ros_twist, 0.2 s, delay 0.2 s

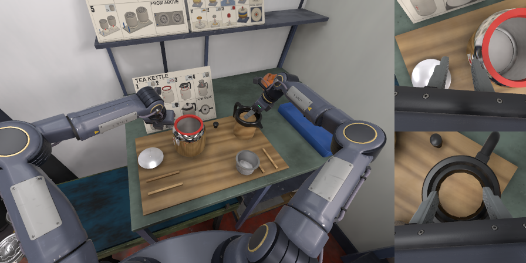R 627 -386 162, 32 30 -90, 68 -74 0, 70. L 584 30 188, 39 -10 -91, -25 -97 -1, 35. Base. Head -10 48. Camera 52 -16 720, 66 -12 -74, -18 -98 0

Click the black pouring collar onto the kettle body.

right_twist: {linear: {x: 0.000, y: 0.000, z: -0.006}, angular: {x: 0.00, y: 0.00, z: -0.02}}
right_gripper: {position: 0.100}
left_twist: {linear: {x: -0.081, y: 0.154, z: -0.102}, angular: {x: -0.01, y: -0.03, z: 0.15}}
left_gripper: {position: 0.028}
cmd_vel: {linear: {x: 0.000, y: 0.000}, angular: {z: 0.00}}
head: {pan: 0.00, tilt: 0.00}
